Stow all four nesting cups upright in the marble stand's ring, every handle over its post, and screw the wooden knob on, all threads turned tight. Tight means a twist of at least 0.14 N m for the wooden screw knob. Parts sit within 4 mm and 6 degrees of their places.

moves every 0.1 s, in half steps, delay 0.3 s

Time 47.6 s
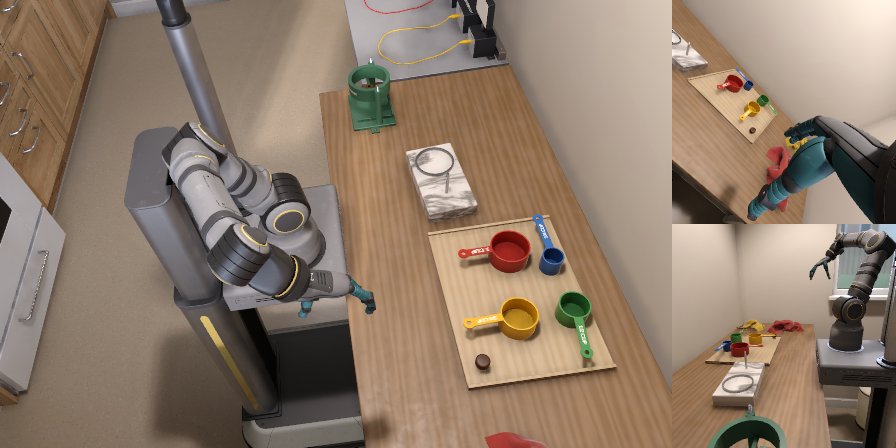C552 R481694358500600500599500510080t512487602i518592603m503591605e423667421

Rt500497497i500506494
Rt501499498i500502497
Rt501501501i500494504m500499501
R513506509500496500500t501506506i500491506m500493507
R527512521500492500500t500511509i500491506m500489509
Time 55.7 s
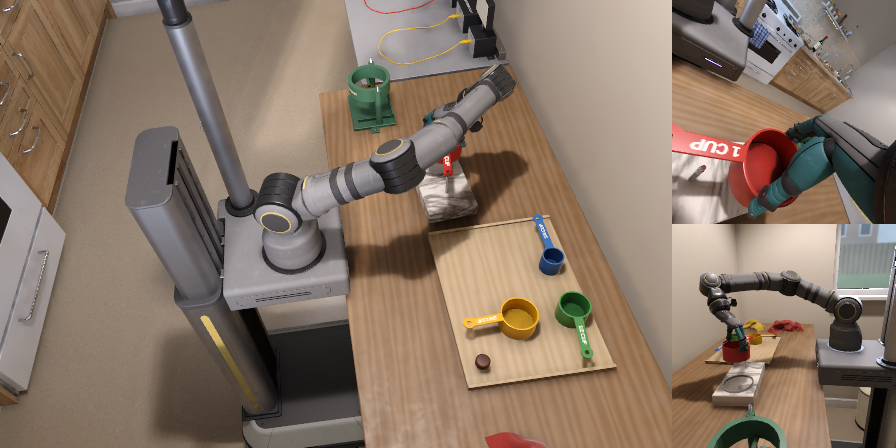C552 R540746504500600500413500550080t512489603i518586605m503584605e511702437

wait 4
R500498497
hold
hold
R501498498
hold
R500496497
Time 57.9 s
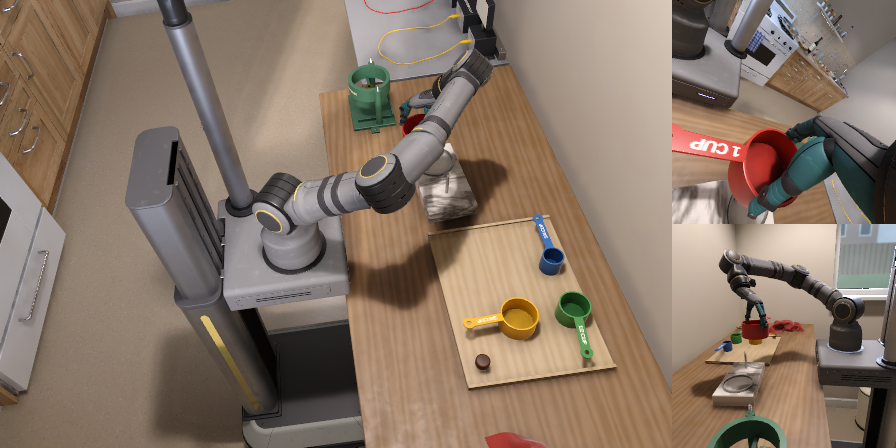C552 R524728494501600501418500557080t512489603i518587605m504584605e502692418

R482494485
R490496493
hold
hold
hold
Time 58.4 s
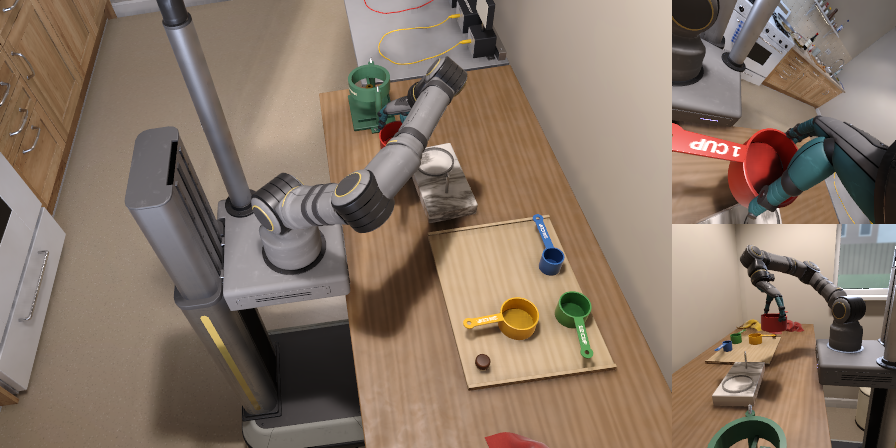C552 R512724486501600500421501561080t512489603i518587605m504584605e493688407

hold
R502496497
R505486493
R508470486500502500500e484482498
R508454479500504500500e474470499
R505438472500506500500e463460501
R502428470e455454505
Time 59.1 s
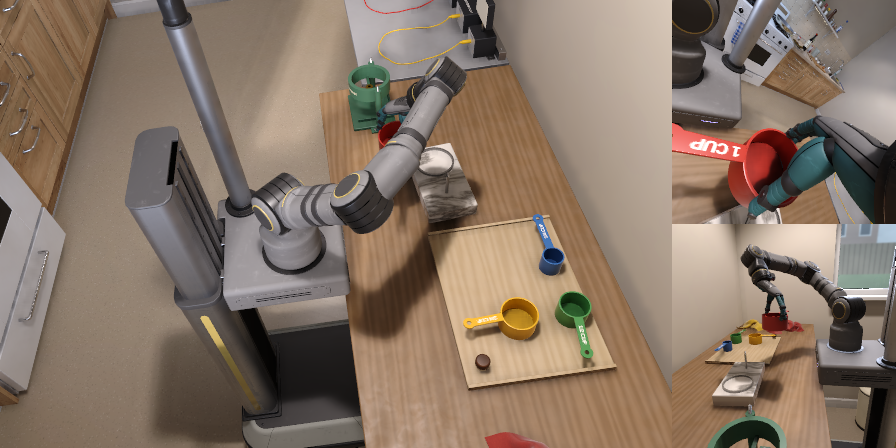C552 R512724485500600500421500561080t512489603i518587605m504584605e493688407

R497422469500504500500e446446514
R492422473e441440522
R485426480500500500500t500525504i499486502m500487500e435438533
R481436489500498500500e433438546
R480446498500496500500e431440559
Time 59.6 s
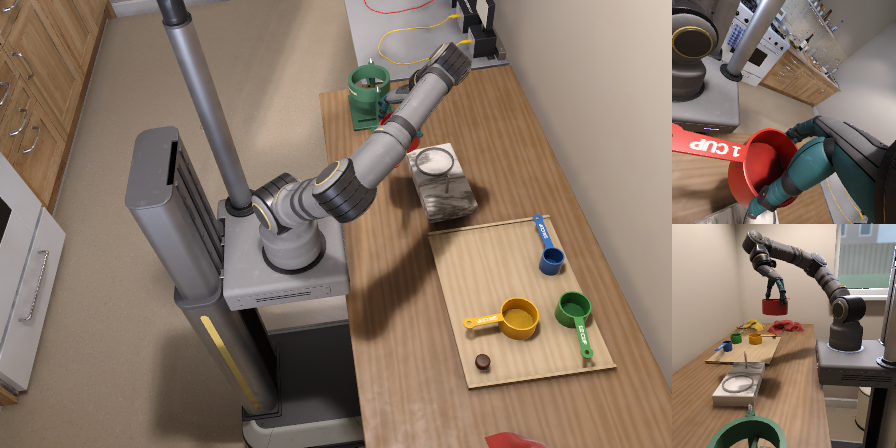C552 R513709479500600500423500564080t512489603i518587605m504584605e482677408

R480458503499494502500e431442574
R481470509499492502500e432448586
R484480513499492502500e434458598
R487488515500492500500e440468607
R491494516500494500500e451480600
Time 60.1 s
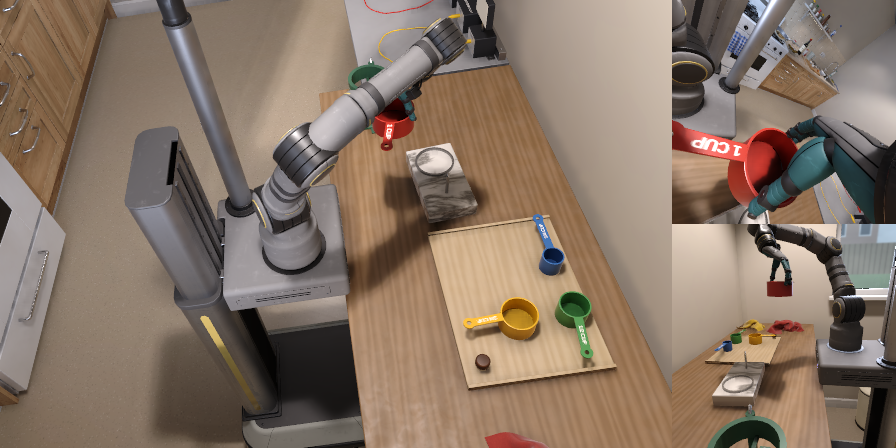C552 R508696477500600500422500562080t513489603i517586605m503584605e467664422

R496502517500494500500e469490579
R496508519499492502500e485498556
R498514523499490502500e497500539
R499520529500488500500e504502532
R504530532500488500500e511504530
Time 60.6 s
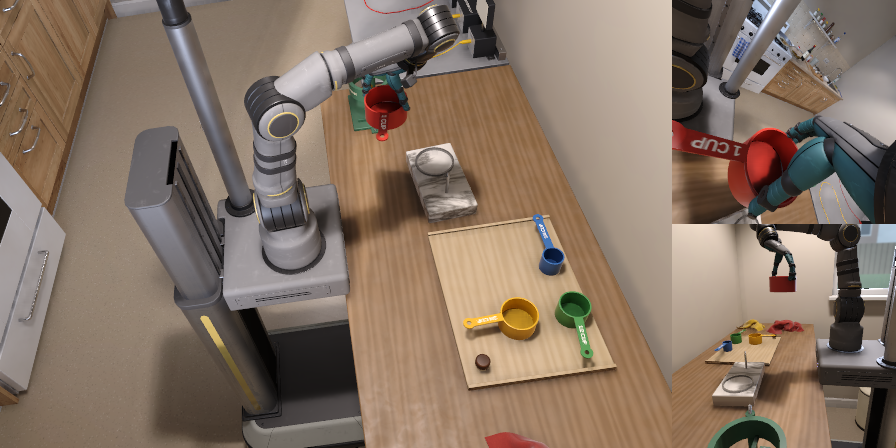C552 R506694480501600500419500559080t513489603i517586605m503584605e458659439

R509542536500486500500e516506529
R515552535500486500500e522506528
R520562531500486500500e527508524
R522570528500488500500e531510522
R524574522500490500500e535510517
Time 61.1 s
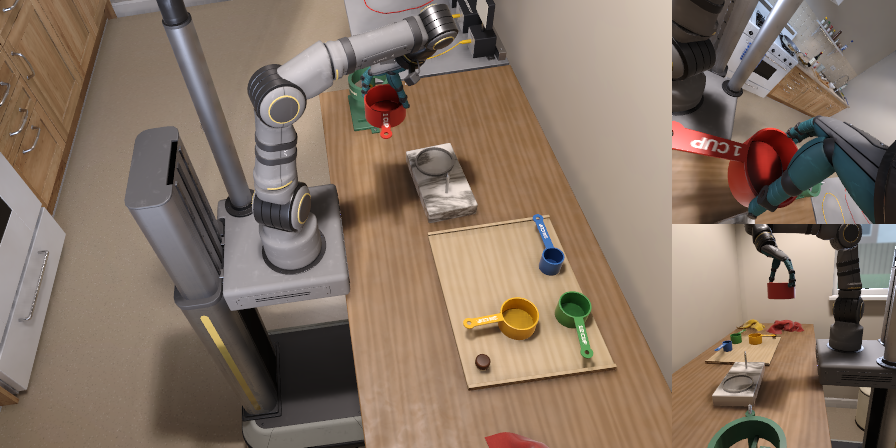C552 R506699487500600500414500551080t512489603i517586605m503584605e459660447

R526574518500492500500e535512513
R525572513501494498500e535512510
R523568509501496498500e533512506
R520560507e529510504
R517548504e526508501
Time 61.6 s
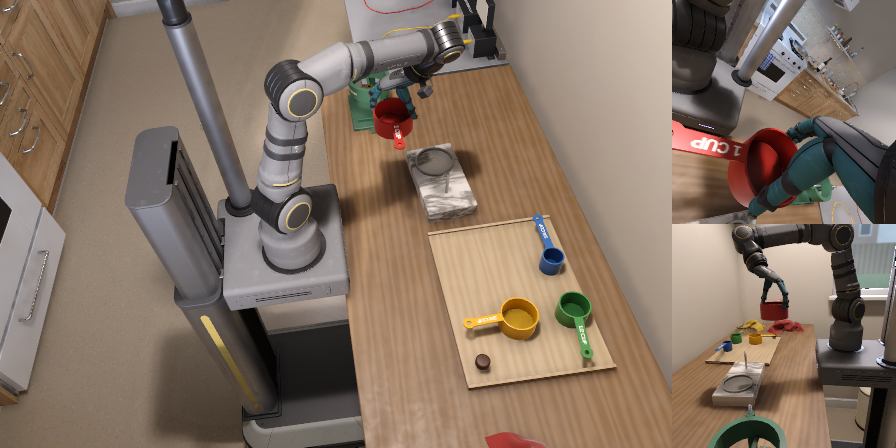C552 R511715494500600499410500543080t512489603i517586605m503584605e466662452

R512536501e519506501
R508522499t499525504m502486500e513504499
hold
hold
hold
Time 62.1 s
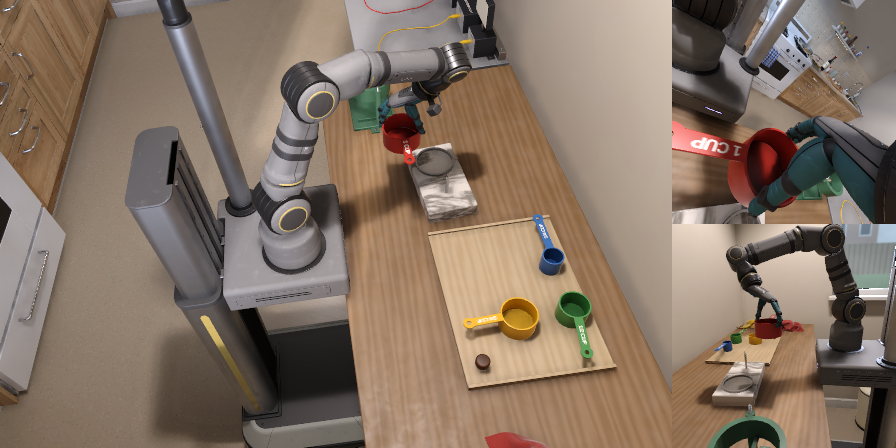C552 R515729495500600500409500541080t512489603i517586605m503584605e473665453

R513504509500498500500
R528512522500496500500
R550522540500494500500
R568532553502494501500
R581550562502492501500
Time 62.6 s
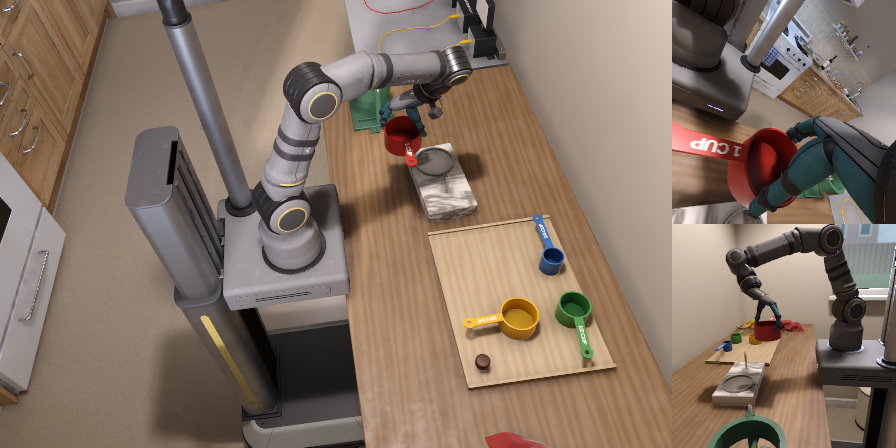C552 R516730496500600500409500541080t512489603i518585605m504584605e475666454

R583568566501492498500
R567582554501494498500
R547582538501496498500
R525568517t501525504m500486500
R513548506501498498500
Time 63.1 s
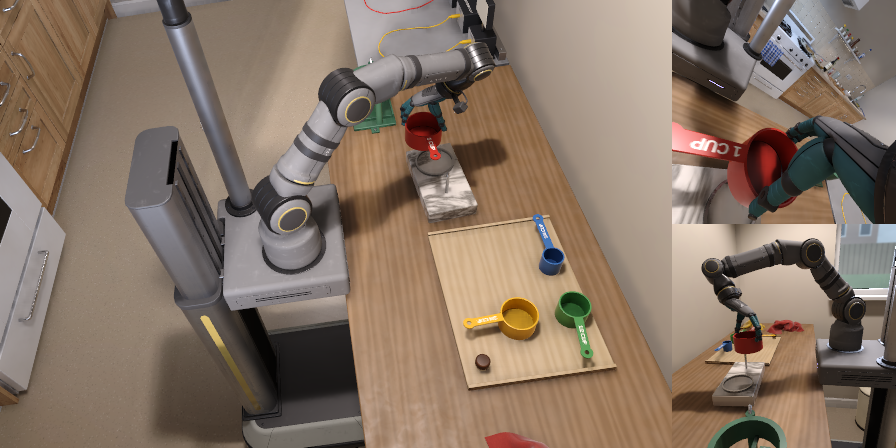C552 R530738507499600500407500536080t512489603i518585605m504584605e490678462

R504526501
hold
hold
hold
hold
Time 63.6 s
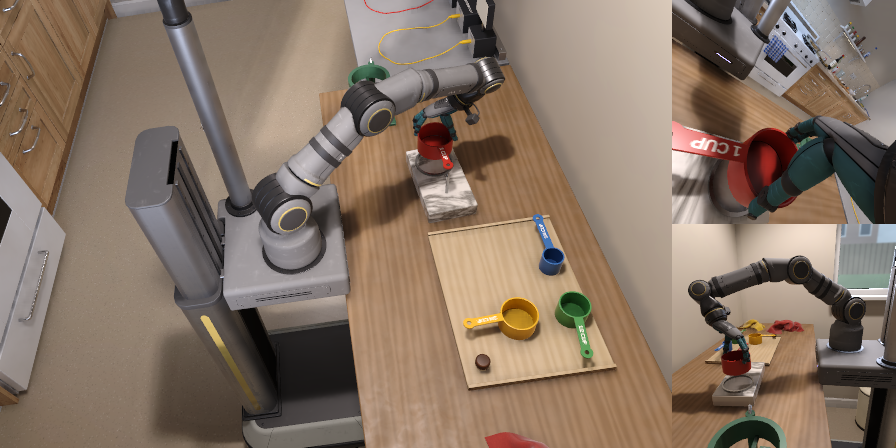C552 R537752512500600500406500534080t512489603i518585605m503584605e497689467

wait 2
R500506500500500497500
R502516501
R501530498500500497500
R501540498
R501542498
R501538498
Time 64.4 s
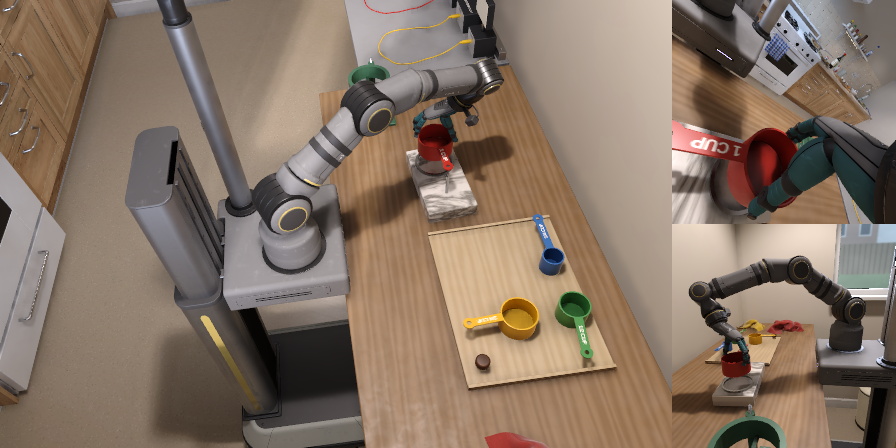C552 R537754513501600500406501534080t513489603i517585605m503584605e497689467

R500532497
R500524497
R500518497
R501512498
hold
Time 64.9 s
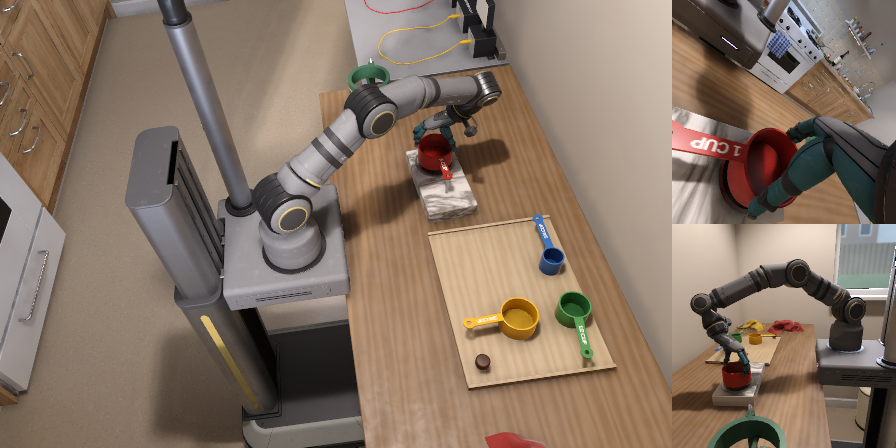C552 R537762513502600500406502534080t513489603i517585605m503584605e498691468

hold
hold
hold
hold
hold
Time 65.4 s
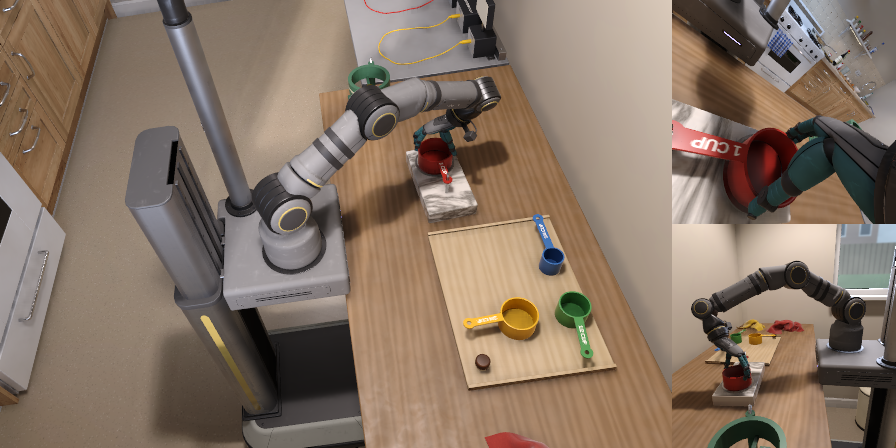C552 R537765513502600500406502534080t513488603i517586605m503584605e499693468

hold
R500500497t500512503i499494501m500493500
Rt500499500i500499500m500499500
Ri500501500m500501500
Rt500499499i500502500m500502500
Rt500499499i500502500m500503500
Rt500498498i500502499m500503500
Rt500494497i500508496m500509497
Rt500496498i500506497
Rt500499500i501508496
Rt501502501i500504498
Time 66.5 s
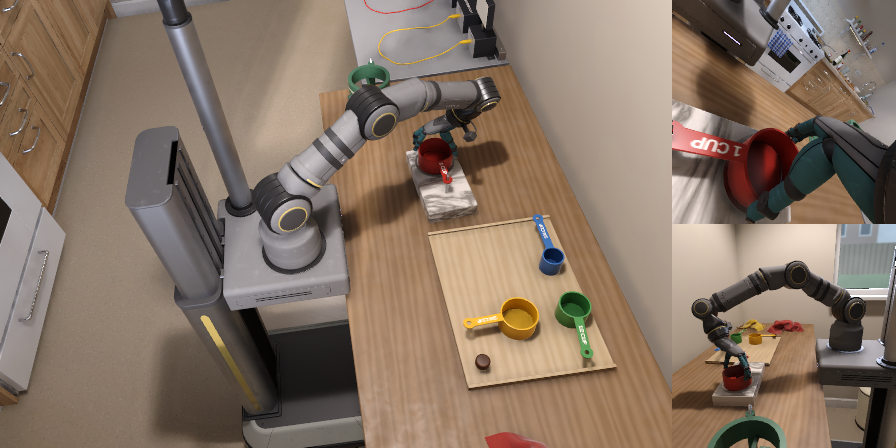C552 R537765513502600500406502534080t513485601i517589604m503587605e499692468

Ri500503498
Ri500502499
Rt499500500
Rt499500500
hold
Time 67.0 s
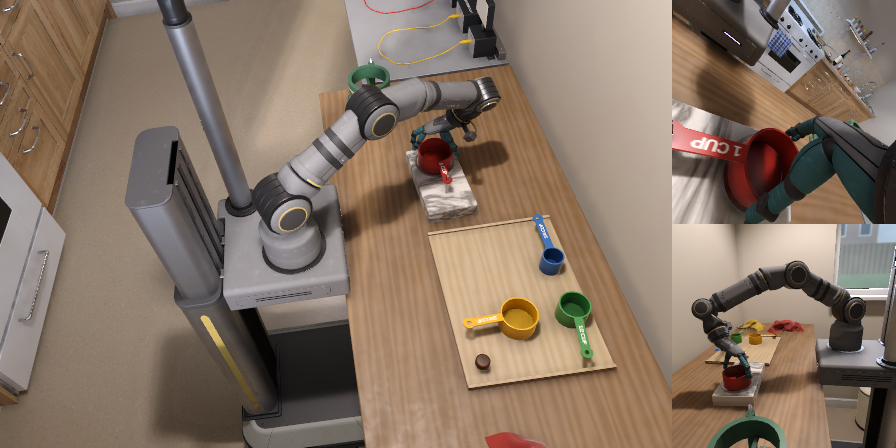C552 R537765513502600500406502534080t513484601i517592603m503595602e499692468

hold
R501480496500502500500t500502501i500500499m500498501
R501460491500504500500e490482498
R508438471500510500500e484466484
R514430446500520500500e480454469
R523436411500532500500e481444450
R531452387502544501500
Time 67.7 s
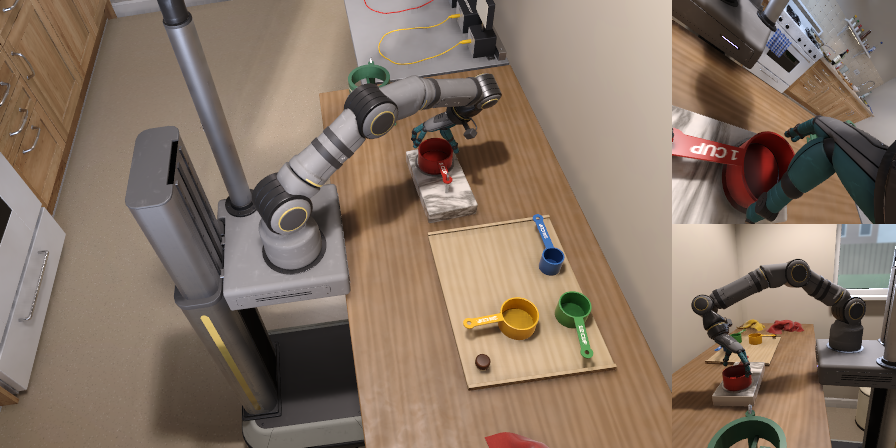C552 R537760511502600499407502536080t513485601i517590604m503593603e497690467

R535472371502550501500
R538488363500552503500
R537496360499552502500
R537500360499554502500
R536500362500554500500
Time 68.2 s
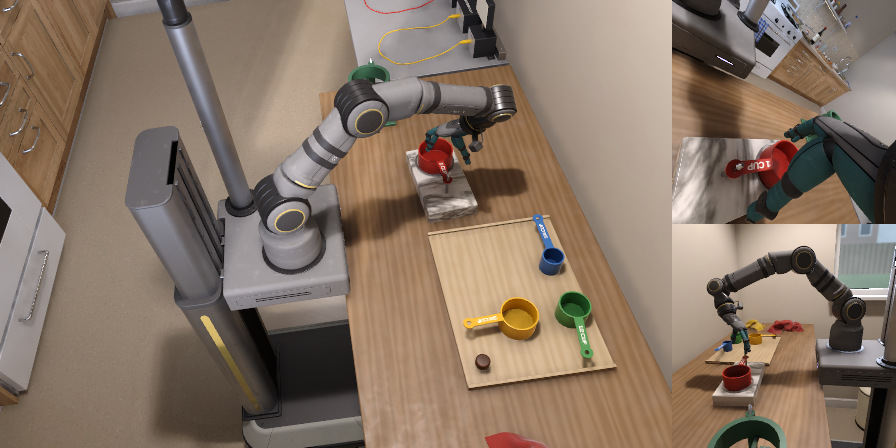C552 R544750487501600500423501564080t513486601i517589604m503593603e494678454

R536498362500554500500
R536498362500552500500e506500457
R538500363500552500500
R538500363500552500500
R539500361500554500500
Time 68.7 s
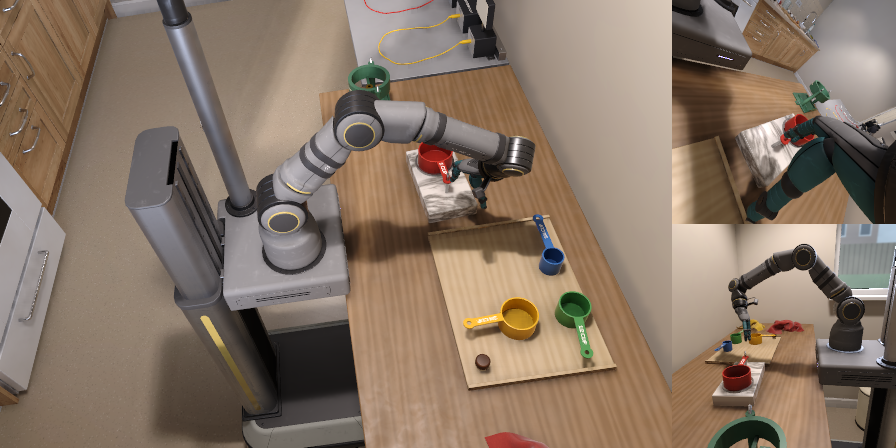C552 R551750460501600500451501587080t513486601i517589604m503593603e493676444

R537500360500554500500
R536500362500554500500
R536500362500552500500
R535504363500552500500
R534524368500550500500
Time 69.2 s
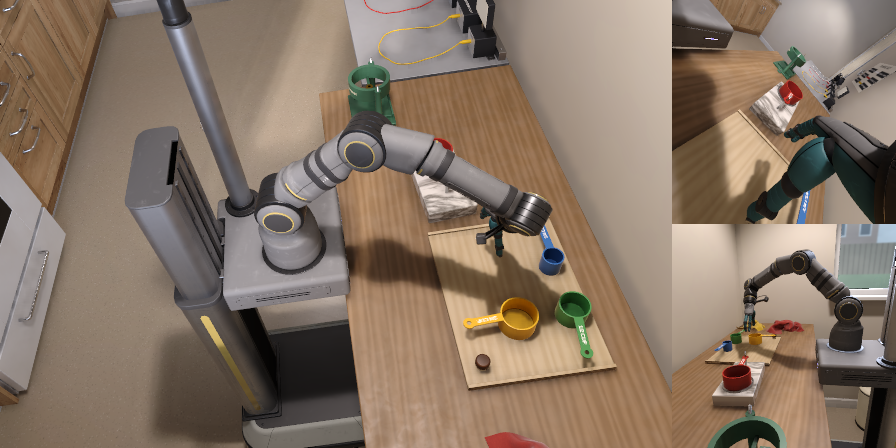C552 R559750429500600500490500600080t513486601i517589604m503593603e496679434

R532546381500548500500
R525570410498536499500
R517580441500524497500e520552472
R508572471e516538487
R504554491e512526494
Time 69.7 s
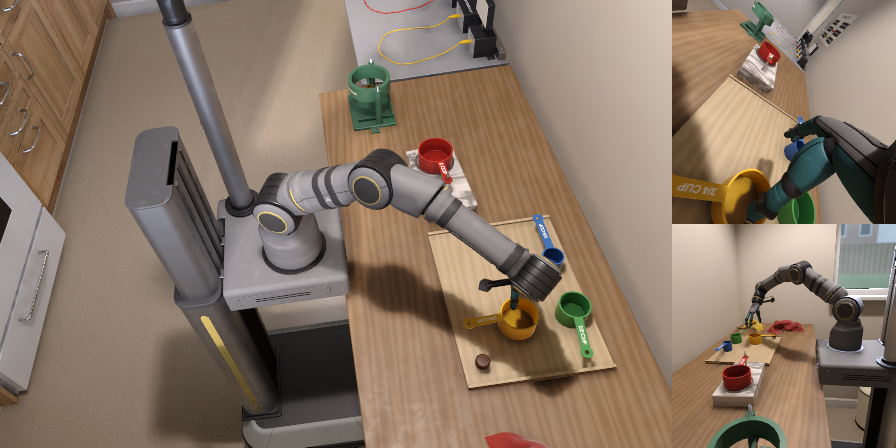C552 R566755400499600500529500596080t513486601i517589604m503593603e500689420

R501528498
hold
hold
hold
R502500501
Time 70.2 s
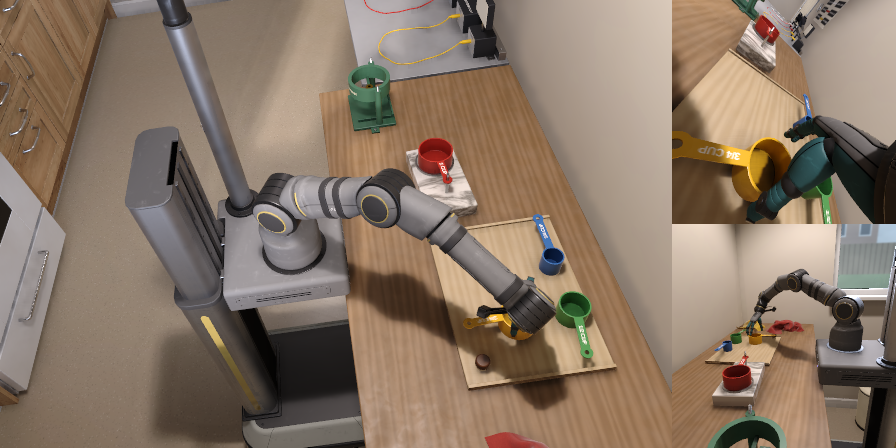C552 R568768395500600500535500594080t513486601i517589604m503593603e503697415

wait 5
R505510503499500502500t500506502i500494501m500495502
R509522504
R509526504t500505502i501495500m500495501
R504520501i501500499m500496500
Ri500505498m500495500
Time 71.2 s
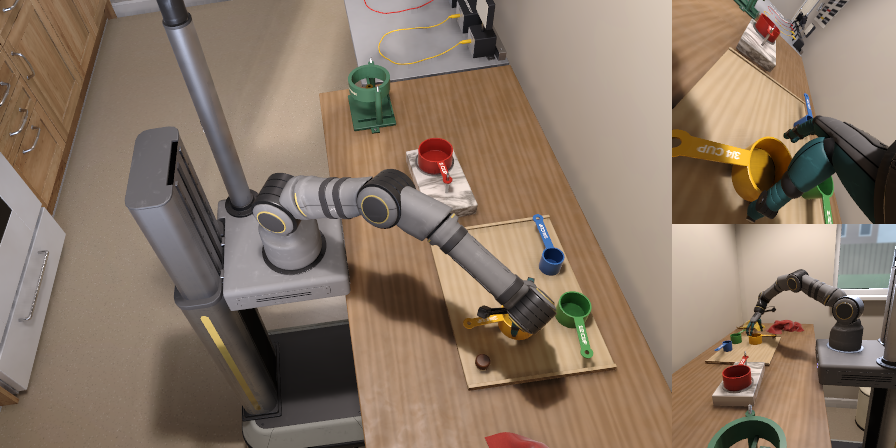C552 R568769395500600500535500594080t513488602i517585606m503591604e504697415

R500504500t500502501i500506499m500494500
Rt500505501m500494501
Rt500507500m500494500
Rt500499500m500495500
Rt500502500i500496501m500499500
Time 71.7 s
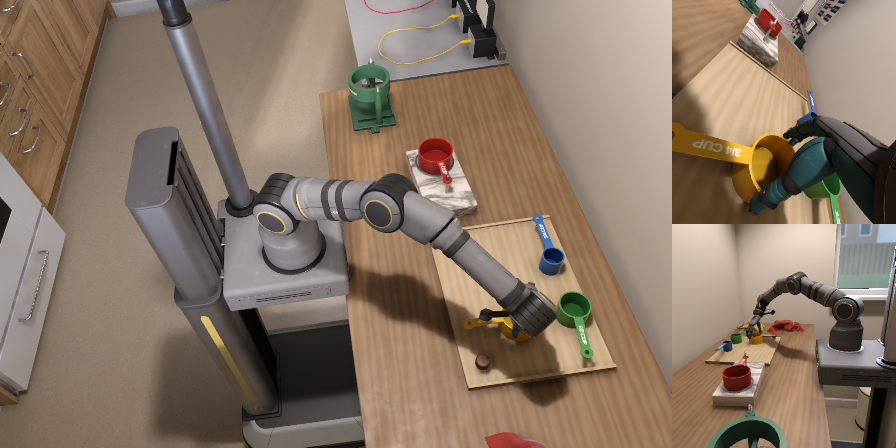C552 R569772395500600500535500594080t513492604i518587605m503583605e505700415

Rt500510502i500491502m500496500
R500498500t500521503i500487503m500495500
Rt500522503i500488502m501493500
Ri499488502m501491500
hold
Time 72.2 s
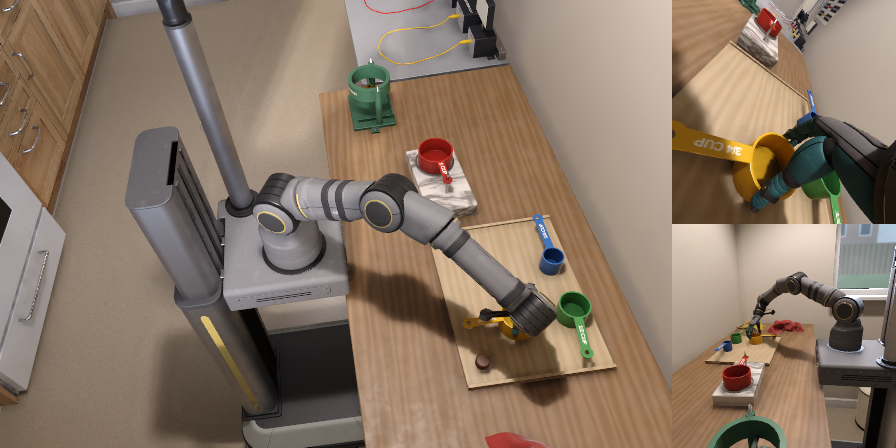C552 R569772395500600500535500594074t513494604i518582606m503581605e505700415

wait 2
R500480500
R500458500
R499426504
R496402512500496500500
R489386536500486500500
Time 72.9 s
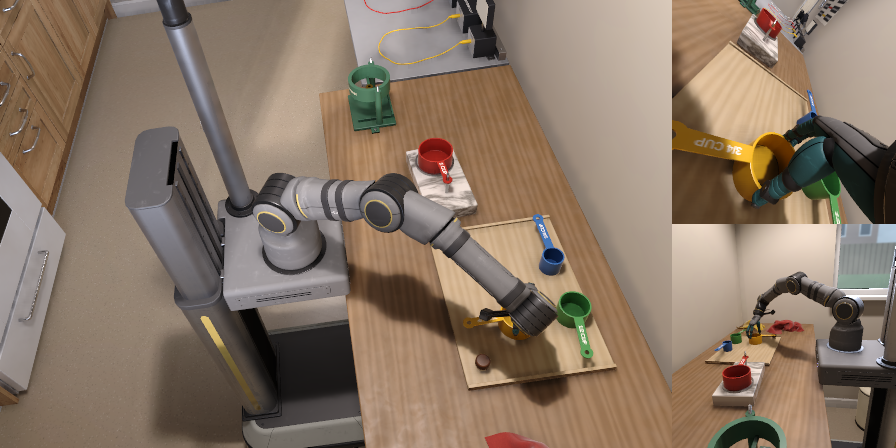C552 R569771395500600500535500594072t513496605i518582606m503581605e504698415

R481384565500474500500
R473408598500462500500
R466438621500452500500
R462470634500446503500e480454567
R460488640500444503500e480462567
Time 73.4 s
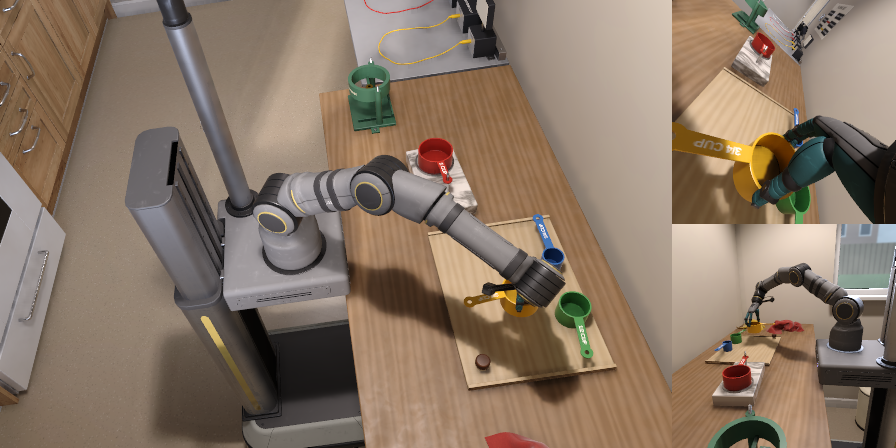C552 R567749403501600499526501597072t513496605i518582606m503580605e499686421

R459498642500444503500e482468563
R459500642500444500500e480472557
R460500640500444500500e482478553
R460498640500444500500e484486550
R460498640502444501500e490492549
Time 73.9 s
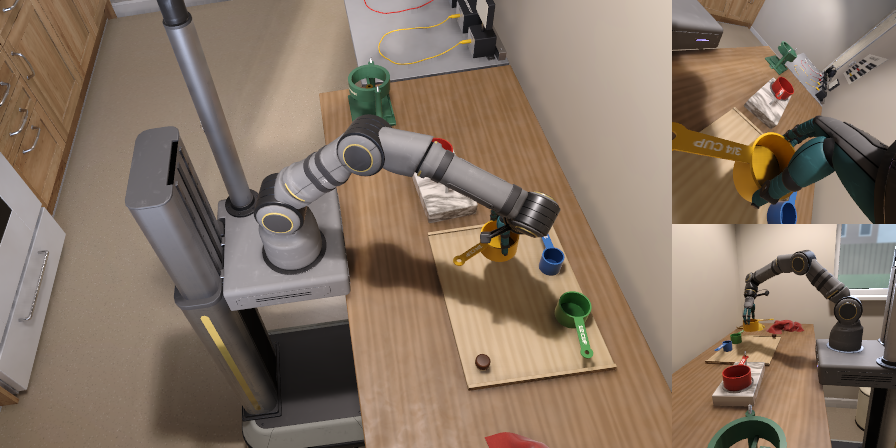C552 R560743429500600499490501600072t513496605i518582606m503580605e495678433

R460498640502444501500
R460498640502444501500
R461500639500444500500
R461500639500446500500
R461500639500446500500
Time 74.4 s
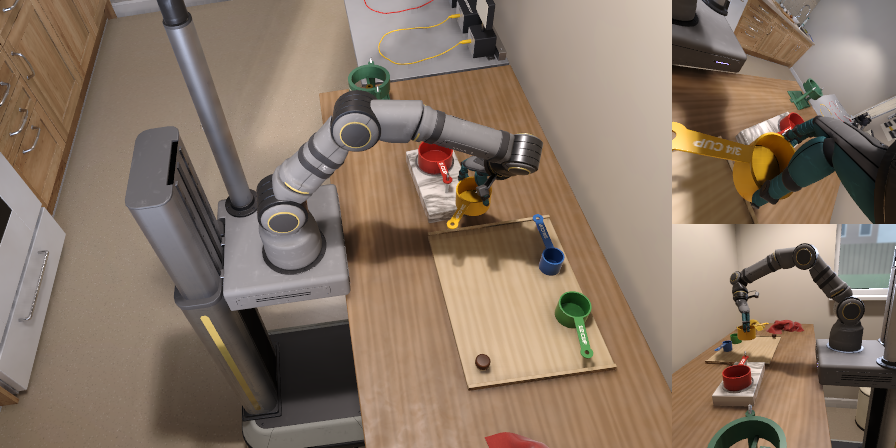C552 R551743464501600499446501584072t513496605i518582606m503580605e492675447

R460502640500446500500
R460506636503446500500
R466516618503452500500
R473528594503462500500
R483534559500476500500
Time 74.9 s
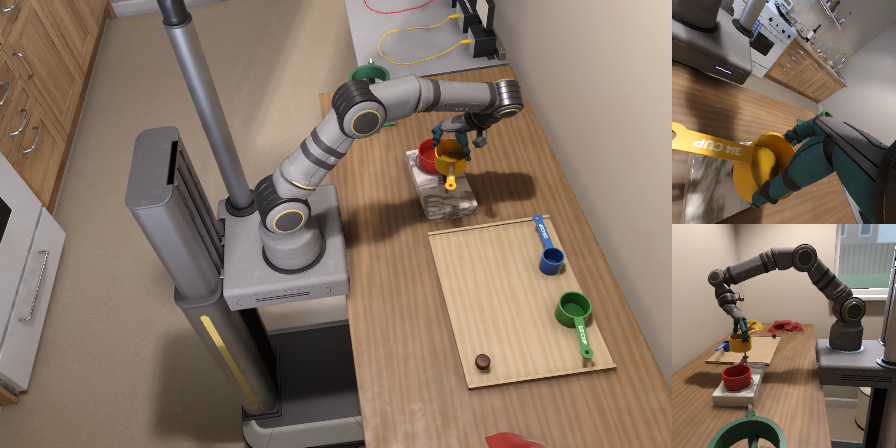C552 R543743492501600499418501557072t513496605i518582606m503580605e493679456

R490534532500488500500
R496522512
hold
hold
hold
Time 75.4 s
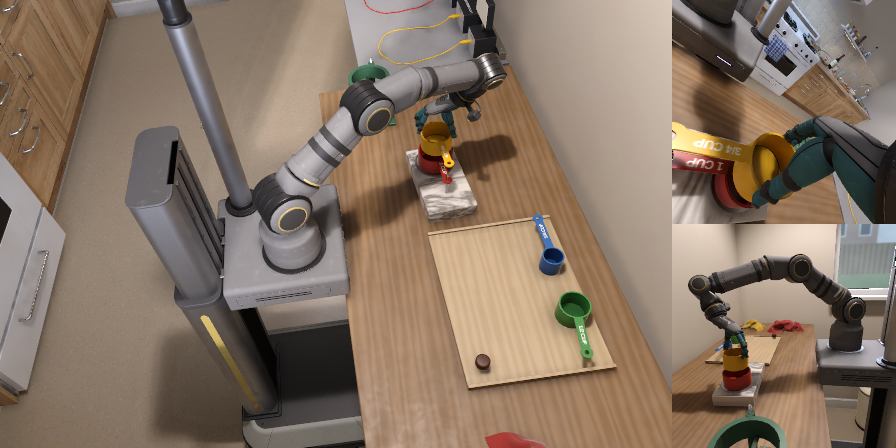C552 R537749512501600500406501534072t513496605i518582606m503580605e497688466

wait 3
R500504497499498502500
R500512497496498502500
R500524497e504514512
R500534497e504512512
R500536497
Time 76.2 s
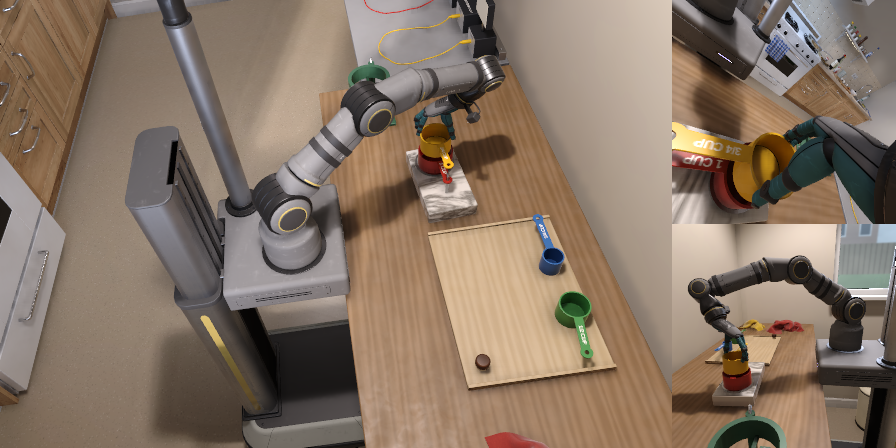C552 R537752512500600499405501533072t513496605i518582606m503580605e497689467

R500532497
R501526498
R501520498
R501514498
R501510498
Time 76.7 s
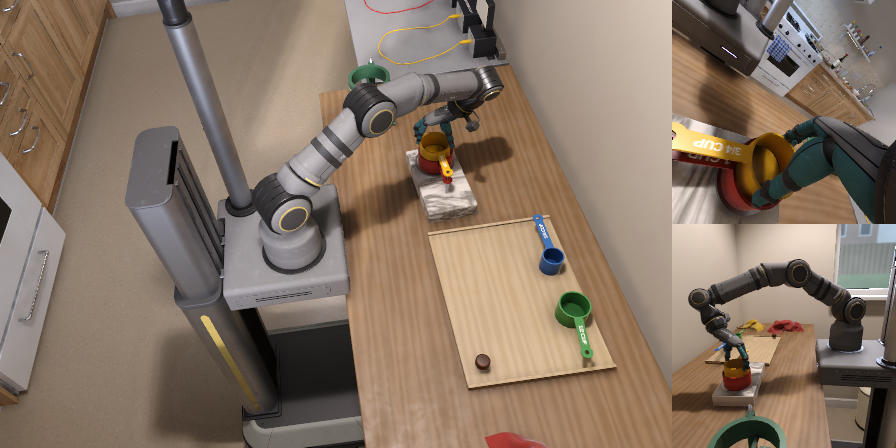C552 R537758512500600498405501532072t513496605i518582606m503580605e498691469

hold
hold
hold
R500498497
hold
